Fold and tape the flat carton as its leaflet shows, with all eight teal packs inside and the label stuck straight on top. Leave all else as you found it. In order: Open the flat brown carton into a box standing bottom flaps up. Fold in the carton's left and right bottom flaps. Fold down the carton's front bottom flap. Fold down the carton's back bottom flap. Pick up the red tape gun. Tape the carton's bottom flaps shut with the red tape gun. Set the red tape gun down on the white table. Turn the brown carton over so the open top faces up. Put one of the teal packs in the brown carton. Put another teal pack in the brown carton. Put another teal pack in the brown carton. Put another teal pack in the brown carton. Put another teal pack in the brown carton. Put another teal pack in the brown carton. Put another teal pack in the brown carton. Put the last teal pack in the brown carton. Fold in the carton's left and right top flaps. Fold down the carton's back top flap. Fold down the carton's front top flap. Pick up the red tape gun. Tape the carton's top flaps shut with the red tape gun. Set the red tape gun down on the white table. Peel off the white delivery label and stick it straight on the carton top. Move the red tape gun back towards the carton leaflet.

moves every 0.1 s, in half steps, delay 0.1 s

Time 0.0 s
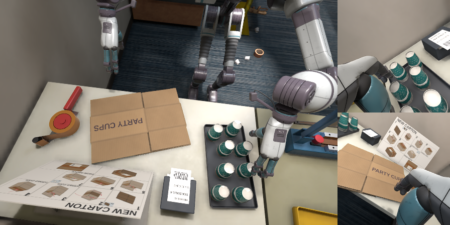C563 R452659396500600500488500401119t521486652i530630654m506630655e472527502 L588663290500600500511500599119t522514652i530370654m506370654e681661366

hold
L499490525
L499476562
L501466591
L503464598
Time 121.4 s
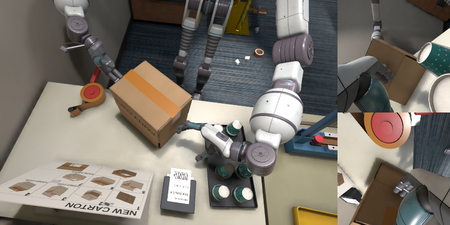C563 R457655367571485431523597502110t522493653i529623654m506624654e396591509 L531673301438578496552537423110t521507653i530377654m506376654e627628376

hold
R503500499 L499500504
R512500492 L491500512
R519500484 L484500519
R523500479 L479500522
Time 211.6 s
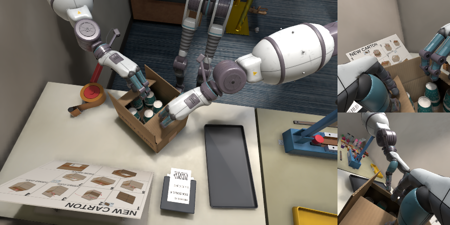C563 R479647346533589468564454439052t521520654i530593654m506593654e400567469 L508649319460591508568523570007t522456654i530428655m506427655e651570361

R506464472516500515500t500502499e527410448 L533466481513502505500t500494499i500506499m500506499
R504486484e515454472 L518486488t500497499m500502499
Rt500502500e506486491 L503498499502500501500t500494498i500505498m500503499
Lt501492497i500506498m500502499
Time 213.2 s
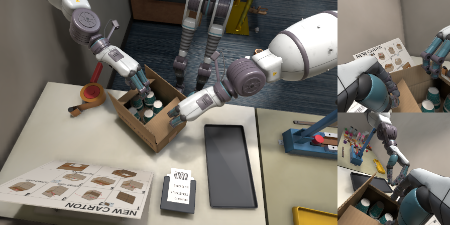C563 R480641342526593476567464435050t522523654i530594654m506593654e404550461 L514643317458589514568521571000t521449653i530434654m506434654e654556362

Rt500447488i500548487m500549489
Rt499446478i500550478m500555481
Rt500465480m500539483
Rt500483486i500517488
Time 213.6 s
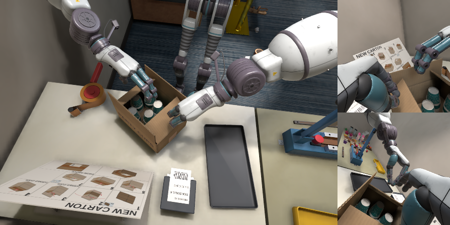C563 R480641342526593476567464435119t521469642i530650638m505646641e404550461 L514643317458589514568521571000t521449653i530434654m506434654e654556362

Rt502491492m500510493
Rt502497496
Rt501499498
hold
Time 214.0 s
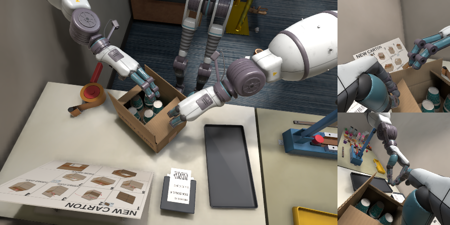C563 R480641342526593476567464435119t521456631i530660630m505660632e404550461 L514643317458589514568521571000t521449653i530434654m506434654e654556362

R504504491504500506500t500507507i500497503m500496503 L505490510498500499500
R509512471514500514500t500511510i500494506m500492507 L512468530490498498500
R514514454520500521500t500511509i500491509m500490509 L522450549484494498500
R517518446522500526500t500505504i500495504m500496504 L529450558479492498500
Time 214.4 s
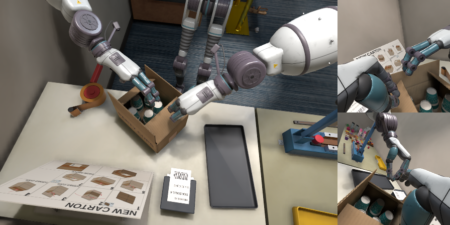C563 R480643339521596481569472434119t521464638i530656635m505655637e407545455 L515638321459591510567523570000t521449653i530434654m506434654e658559364

R515520446523500528500i500495504m500495504 L526462566479494498500e556534526
R510518448524500527500i500496504 L518476576480496496500
R504532457519502523500t500499499i500498501m500499500e584468417 L513488582482496497500
R499554474510502513500t500497498i500501500m500502499e538522453 L511492582482494497500
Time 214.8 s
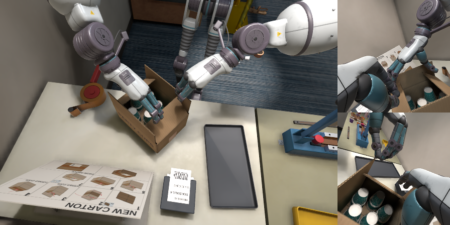C563 R483647329504600497572496431119t522467640i530649641m505649642e426529433 L520631335460592494564532569000t521449653i530434654m506434654e670567370

R497578492t500498500e506558474 L510496583482494497500
R494582500t500499500 L508500585480496496500
R496570499 L498512577480496496500
R499558497i500499500 L482534557482494497500
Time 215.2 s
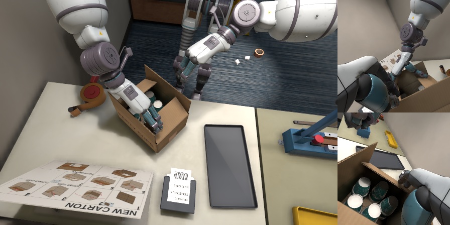C563 R482662326500600500572500430119t522464639i530651640m506651640e431537426 L522630351462590480562541567000t521449653i530434654m506434654e674574373

R501546498 L462552537482494497500e442560477
R497532501m501498501 L451564520482494497500e429564474
L445554498484496498500e430554477
Rt499501501m500498502 L441534470e440532479
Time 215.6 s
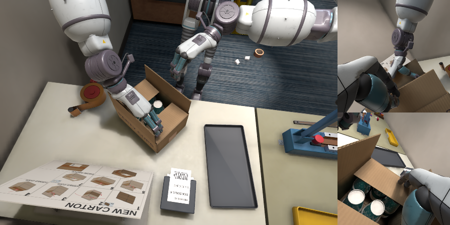C563 R482667326500600499572499430119t522464639i530650640m506652639e431543424 L515641358465588467560548564000t521449653i530434654m506434654e664586369

L446514451496500500500e449510482
L456514453e462506487
Rt499501500 L464524460499500502500e469512492
Rm500497503 L469532464499500502500e472518494
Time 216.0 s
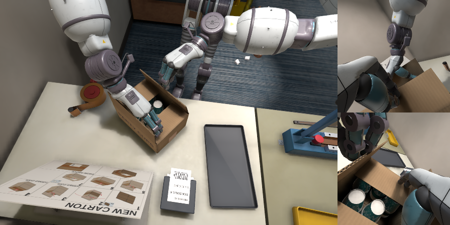C563 R482667326500600499572499430119t521465640i530650640m506652639e430543424 L505644350465586464560550562000t521449653i530435654m506436653e653591366

Rm500496503 L472540468e475522497
Rt499500500 L478546474499500502500e480526501
Rt499499499 L484544481
L490542487
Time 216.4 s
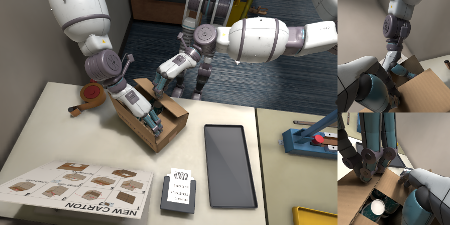C563 R482667326501600499572499430119t521465639i530650640m506652640e430543425 L500651344464585463559552562000t521450653i530435654m506434654e648594365

Rt499498499m500495503 L496540494498500499500
Rt499497498m501495502 L499536497t501497499i500505499m500501500
R496514500t499496498 L501534498t501495498i499507497m500502499
Rt499497498 L501530498500500500500i499508497
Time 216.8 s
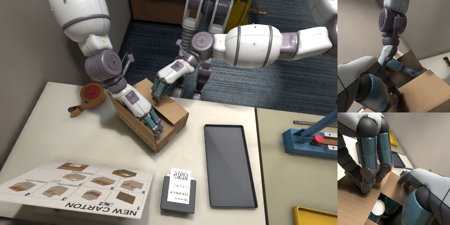C563 R482667326501600499572498430119t521464639i530650640m506651640e430543425 L499657344464585462559553561000t521445651i530433655m506434654e647599366

Rt499497498 L501524498
Le500502500
Rt499497498
Rt499497498 Lt501503502i500504499m500500501
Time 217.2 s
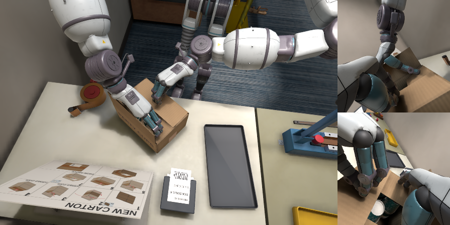C563 R482667326501600498571498430119t521463638i530650640m506651640e430544425 L499660343463585461559553561000t521445651i530433655m506434653e646601367

Rt498496497 Lt501503501
Rm499496503 Lt501504501i500504499
Lt501501500i500505498m500501499
Rt499498499m499497502 Lt501498499i500507498m500502499
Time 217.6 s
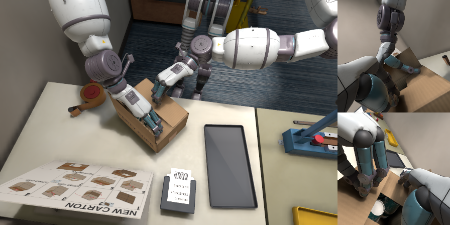C563 R482667326501600498572498430119t521461636i530650640m506651640e430543425 L499660343463585461559553561000t521445651i530432655m506434654e646601366

Rt501504503i500498501m500498501 Li500507498
R495512502t501508505i500495502m500497501
R497476503506498500500t501510506i500495503m500496501 Li500506498
R499424504509498495500i500496502e487464523
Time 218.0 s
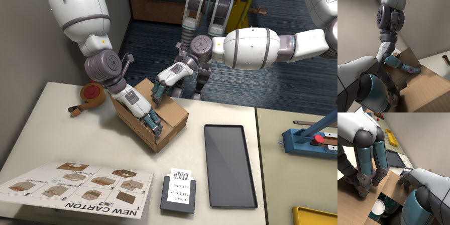C563 R482667326500600499572499430119t521463638i530647641m506652640e430543425 L499660343463585461559553561000t521445651i531433655m506435654e646601367

R499380497509500493500e469470541 Lt501499499
R490370492510500491500t500496498i500505497m500503499e466480543 Li499505498
R464402465510500491500i500506497e486504514
R435450431510500491500
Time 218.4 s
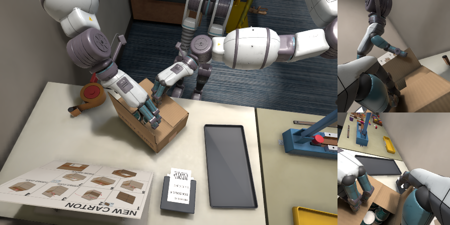C563 R481643325505600505572500431119t522468641i530647641m506649641e425537431 L499660343463585461559553561000t521446650i531434655m506435654e646601367

R430512425510500491500 Lt501499499i500504498
R449560444510500491500
R490564487507500492500 Lt500499499
R528530528
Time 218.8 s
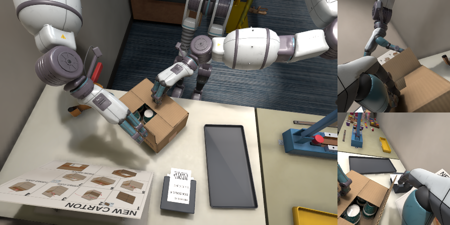C563 R469647313511599512572500431119t521465640i530650640m506651640e428549425 L499660343463585462559553561000t521446649i531434654m506435654e646601367

R545504545 Li500503499
R539506543
R530518533
R526526527i504499500 Lt500499499
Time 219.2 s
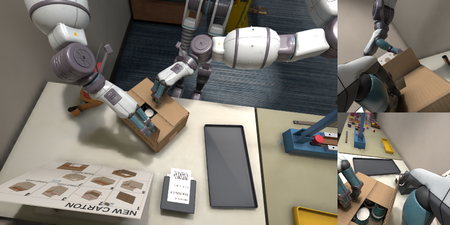C563 R477649321512599512571499430119t521465640i527651639m506651640e426548428 L499660344463585461559553561000t520446649i532434654m506435654e646601367

R527530525502498501500i505499501
R526530527
R524530527i505499502 Lt500501500
R523534524t501500500i506499501
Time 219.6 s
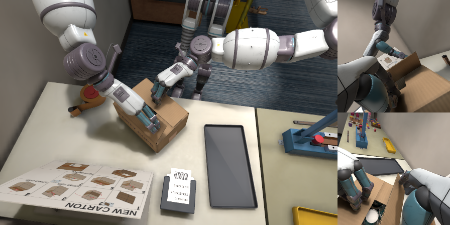C563 R481654326512599512571499430119t521465639i528651639m506651640e425547429 L499660343463585462559553561000t520445648i532434654m506435654e646601366

R521540519
R516542515i505498501 L503506499
R510540513
R507536509t502501500 Lt500501501
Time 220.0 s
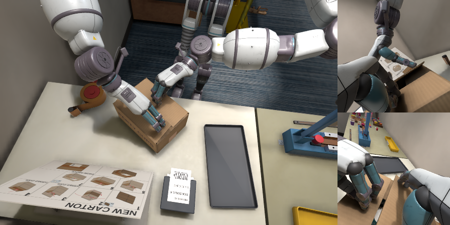C563 R485660329512599512571500430119t520464639i532651639m506651640e425549429 L499661343463585462559553561000t521445648i532434654m506435654e646601367

R506534507i501498501
R503530503t503501501i498500500
R501522503t502500500i497501499
Rm501499502
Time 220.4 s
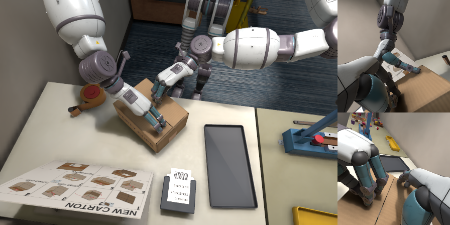C563 R485664330513599511571498430119t522465639i533649640m505652639e425553429 L499660343463585461559553561000t520445648i532434654m506435654e646601367

Ri498501500
Rt500499499m501498502
Rt500498499m501498502
R498496499t500498498 L504492501
R495474496t500497498 L506474502
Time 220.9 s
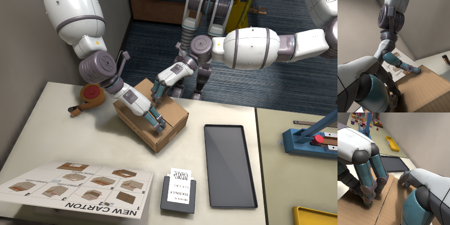C563 R485664330513599510571498430119t522463638i530651640m505652640e424553429 L499660343463585461559553561000t520445648i532434654m506435654e646601367

R488458487t499500500 L510462508i500502499
R482458480m501498502 L516466513e516476498
R475466475t499502501m500499500 L522472521t499504501i500499501m500499500e522480500
R469472471t500501501i500497502m499498501 L526474527t499506501i501498501e526484504
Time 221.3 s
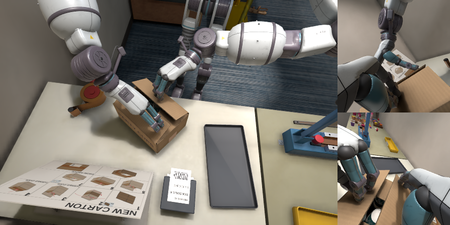C563 R483656327512599512572499430119t521463638i530651640m507650642e425549429 L501653345463585461559553561000t520447649i532434654m506436654e649598366

R469456481489484506500t500505503i500494504m499495503 L522472521t499511503i500492503m500492502e523484502
R471430504468462515500t500508505i500491506m500493506 L512464513t500527504i500475503m500478503e513478499
R467418524455448521500t500511506i500490507m500490507 L503462508t500540502i499461501m500466501e506478496
R459424533451442526500t500509506i500489508m500489508 L498462510t501537500i499469499m500466499e500478496
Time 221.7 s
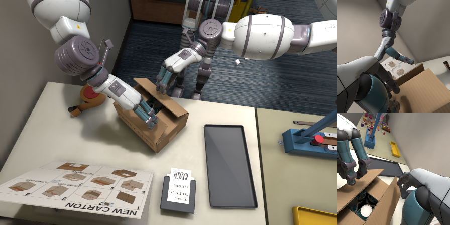C563 R476645324504600499583496444119t521469641i530644645m506644646e422546432 L505646349463585462559553561027t520466653i532417658m506421656e653594366

R451436539452440529500t500506504i500489507m500489507 L492468510503500497500t501523499i498478497e491478490
R442442539452442529500t500505503i500488506m500489505 L485474505507500494500i499491498m500487499e482472486
R432450542452444530500t500506503i500488504m500489502 L482484502510500491500t500502500e472470483
R426454546449444532500t500508505i500495502m500495501 L478488502511500489500
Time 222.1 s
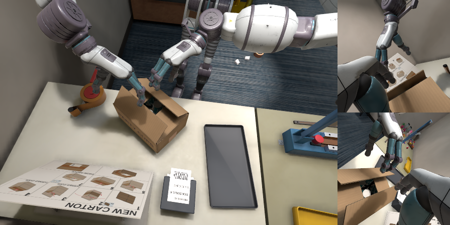C563 R465631331492593463599502484119t521478647i530630653m506630654e411542449 L503640351466587464560550562085t521496653i531389655m505391655e651589365

R422456551450446534500t500508504i500498500m500496500 L474494505511500489500t500499500i499500499
R419456552450448534500t500509504i500497500m500497500 L473494504510500491500t501499500
R417466558449448536500t500505502i500497500 L471496502510500491500i499501500
R415484568449448538500t500503501 L473500498511500489500i500501500
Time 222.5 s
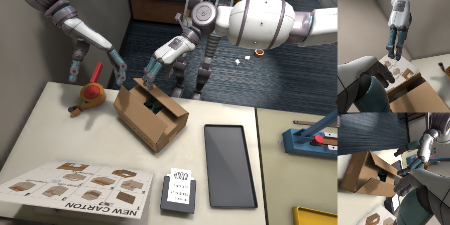C563 R448620340493570429595528518116t521488652i530624655m506624654e400545471 L498639352472591471563541566085t521495653i530389655m505390655e644584361

R420512578452448541500t500504501e469546628 L473502498511500489500
R427536587454448542500t500504501i500498500m500499500e478544627 L473500498511500489500e458474486
R441562591457446543500t500502500i500501500m500501500e487546615 L473500498510500491500e458474488
R450576590460446547500t500501500i500501500m500501500e494544607 L472500495510500491500
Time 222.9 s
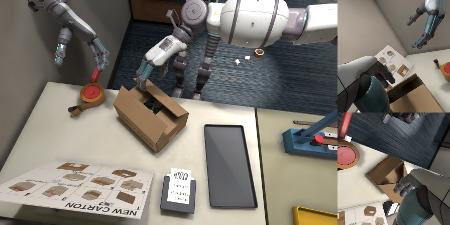C563 R433623356508541409571562534110t521492653i530622655m506623654e393555498 L493639352479595478566530569085t521495653i530390655m505389655e636580358

R456584586462444547500i500501500m500501500e500536594 L472500495510500491500
R458584585464444548500 L474502494511500489500
R458586585465444551500m500499500 L474504494511500489500
R457580582466446553500 L472500494510500491500
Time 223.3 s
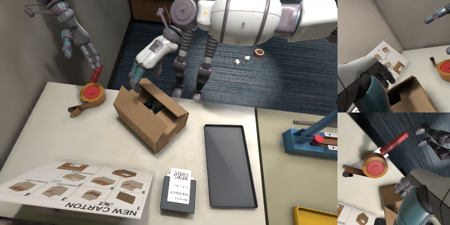C563 R425639374534523409530589534111t521493653i530623655m506624654e393563518 L488640351486598486568520571085t521495653i530390655m505389655e628575356

R459578583469446552500 L473500492508500490500
R460576579471444553500 L474502494508500490500
R461574577473444554500 L474504494510500491500
R463572573477444553500 L472504494511500489500
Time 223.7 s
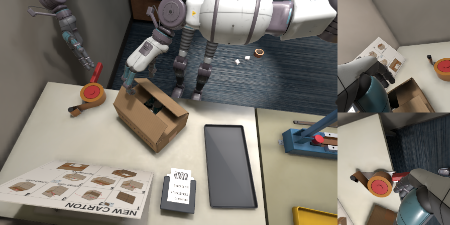C563 R418655392560522423483597515110t521493653i530623655m506623654e395566531 L482640350492599492569511572085t521495653i530390655m505389655e620572355

R473550552485460539500 L473504492511500489500
R489522522493480519500 L473502492510500491500e460484499
R499504504 L483502493507500494500
L493500497
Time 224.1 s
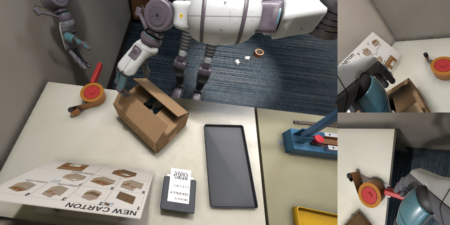C563 R414664401572530437460592499110t521493653i530623655m506623654e396567536 L477640349500600500569501572085t521495653i530390655m505389655e611570355

hold
hold
hold
hold
